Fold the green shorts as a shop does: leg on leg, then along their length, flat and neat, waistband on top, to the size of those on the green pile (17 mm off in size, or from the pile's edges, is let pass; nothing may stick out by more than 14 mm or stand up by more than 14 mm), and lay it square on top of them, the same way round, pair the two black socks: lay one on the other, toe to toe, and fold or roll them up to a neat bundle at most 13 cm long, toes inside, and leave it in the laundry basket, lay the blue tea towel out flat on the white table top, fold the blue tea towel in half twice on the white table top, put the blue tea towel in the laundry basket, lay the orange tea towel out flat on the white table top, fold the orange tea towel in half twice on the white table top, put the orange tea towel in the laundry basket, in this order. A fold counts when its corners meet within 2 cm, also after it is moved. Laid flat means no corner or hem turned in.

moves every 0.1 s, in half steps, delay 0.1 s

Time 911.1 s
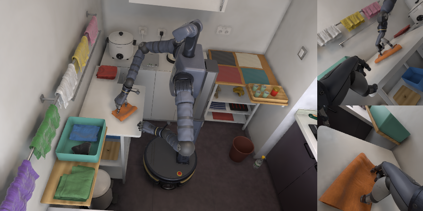C547 R454839554500600499439499421052t514502625i515594627m506543572r490540564l479539558e491755643 L494835506445579528571561464029t515483624i515422625m507456574r490460566l478461560e556764422

R514504502500528500500t501499500m500500497r500500497
R516504502500528500500t501497500i500503499r500501498l500501499
R516504502500528500500
R516502500500528500500r500501500
R518502501500528500500t501500500m500500501r500500501l500500501
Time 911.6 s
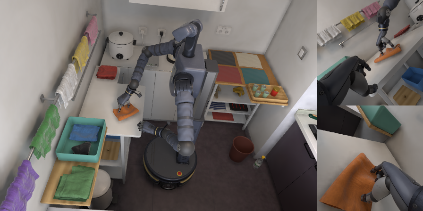C547 R458839555500600499423499437051t514503625i515595627m506543569r490540561l479540555e498764644 L494835506445579528571561464029t515483624i515422625m507456574r490460566l478461560e556764422

R519504499502528501500t501502500i500502500
R519504497502528501500i500501500m500501500r499500500l500501500e514526487
R521504498500528500500i500501500m500500499r499501499l500500499e512524487
R523504500500528500500t501499500i500501500m500500499l500500499
R523504498501528498500t501498500i500502500
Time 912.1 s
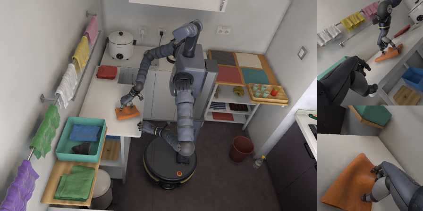C547 R463839554499600499408499460051t514504625i515595627m506544569r490541561l479540555e502771642 L494835506445579528571561465029t515483624i515422625m507456574r490460566l478461560e556764422

R526504497502526499500i500502499m500500501r500500501l500500501
R528504495502526501500t501497500m500500502
R529502493500526500500i500501500r500499502l501499502
R529502493500524500500m500500502
R528504495502524501500m500500502r500500502l501500502
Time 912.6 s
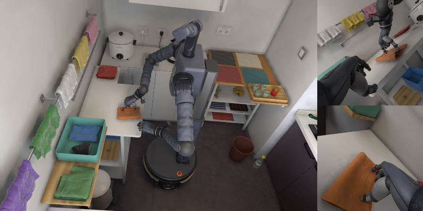C547 R469839553499600499401499483054t514502625i515598626m506544570r490541562l478540556e506779637 L494835506445579528571561465029t515483624i515422625m507456574r490460566l478461560e556764422

R529504493502520499500t501500500i500499500l500500501
R529502493501516498500t501503500i500496501e507516481
R527502493500514500500t501504500m500500498r500500498l500500498
R525502492502512501500t501501500i500498500m500500497r500500497
R524504494502510501500t501499500
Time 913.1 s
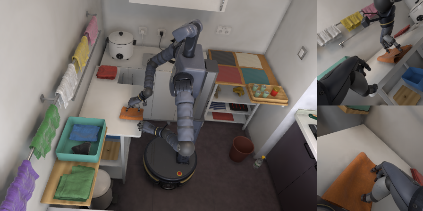C547 R476839551500600499400500499052t514503625i515597626m506544572r490541564l478539558e509784632 L494835506445579528571561465029t515483624i515422625m507456574r490460566l478461560e556764422

R520504495500508500500t501497500i500502499
R513504497m500500501r500500501l501500501
Rt501497500i500505499m500500502
R504504501502500499500i500505499r500500502
Rm500500502l500500501
